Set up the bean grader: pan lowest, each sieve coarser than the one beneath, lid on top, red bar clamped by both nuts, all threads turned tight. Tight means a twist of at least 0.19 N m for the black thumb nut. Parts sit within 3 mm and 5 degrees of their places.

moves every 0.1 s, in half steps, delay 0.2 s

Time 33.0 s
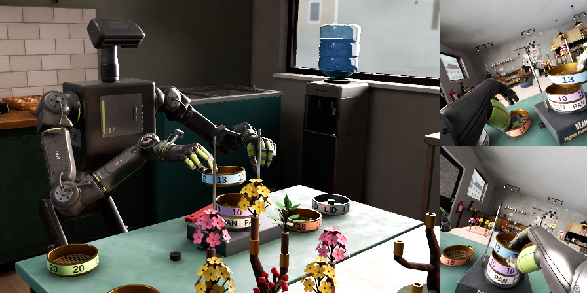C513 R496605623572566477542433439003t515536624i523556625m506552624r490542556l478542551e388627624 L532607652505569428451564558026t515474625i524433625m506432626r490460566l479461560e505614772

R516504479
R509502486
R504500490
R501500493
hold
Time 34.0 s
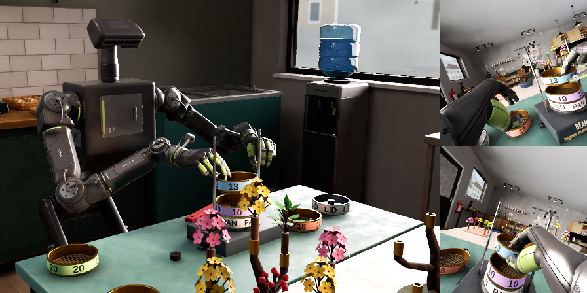C513 R504607616572566477541433439003t516536624i523557626m506552624r490543556l478542551e392624623 L531607652505569428451565558026t515474625i524433625m506432626r490460566l479461560e504614772

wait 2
R499512499504500501500
R503526497508500503500t500512496i499493497
R503530497508500503500
R500524500506500503500
R496516501506500503500
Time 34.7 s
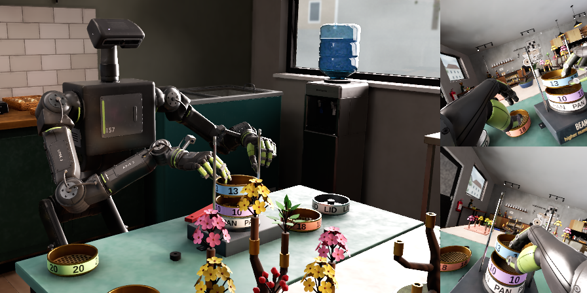C513 R504609615571567478542435437003t516536624i523557626m506552624r490543556l478542551e392625623 L531607652505569428451565558026t515474625i524433625m506432626r490460566l479461560e505614772

R497508503506500503500e500496494
R496504501506500506500i499495498e504492493
R497502500506500506500e506494494
R499500501
R499500499501500501500
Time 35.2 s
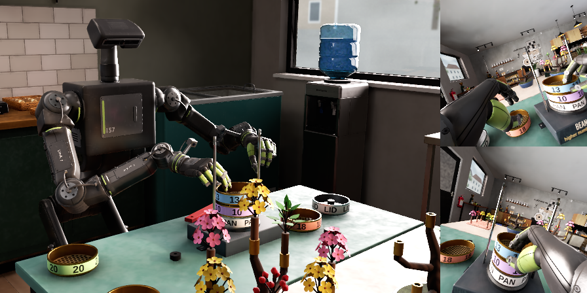C513 R505615616568571483545441433003t515536624i523556625m506552624r490543556l478542551e391625623 L531607652505569428451565558026t515474625i524433625m506432626r490460566l479461560e505614772

R497500500
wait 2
Rt500506498i500497499m500497498
R499498499t500499500i500499500m500499500
Rt500498500i500502500m500502500
Rt500496500i500504500m500504500
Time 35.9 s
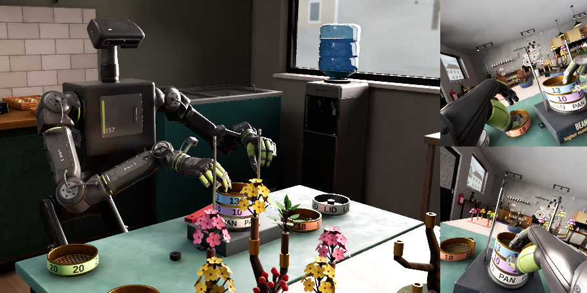C513 R505615616567573484546443432003t516537624i523557625m506552624r490543556l478542551e392624623 L531607652505569428451565558026t515474625i524433625m506432626r490460566l479461560e505614772

Rt499490500i500511500m500514500r500499502l500499501
R499494501t499489500i500511500m500514500r500497503l501497503
R499478501t500494500i500506500m500510501r500498506l501498505
R494460500i500501500r500499504
R487460493t500501500r500500503l500500502
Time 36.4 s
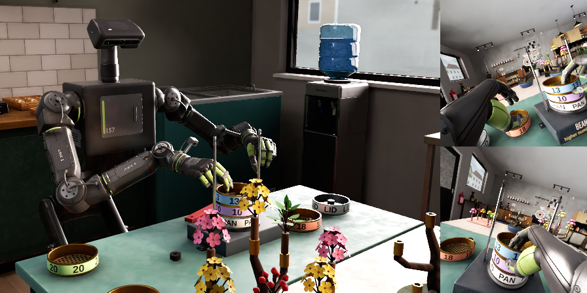C513 R505615616567573484546443432023t515527624i523566625m506564625r490541558l478540552e392624623 L531607652505569428451565558026t515474625i524433625m506432626r490460566l479461560e505614772

R476470484r500500502l500500502
R456480464r500500502
R438490446r500500502e437492464
R427498429r500500502l501500502e420488458
R427504420r500500502e414486461
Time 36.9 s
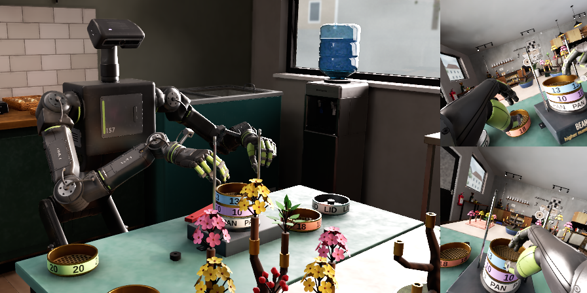C513 R500607612567573484546443432027t515526624i523568625m506568625r490540563l478539557e390622619 L532607652505569428451565558026t515474625i524433625m506432626r490460566l479461560e505614772

R436512412r500500502e418484468
R447516406501502499500l500500501e428482475
R460522402499510499500
R470526401496520499500
R475528404494528497500
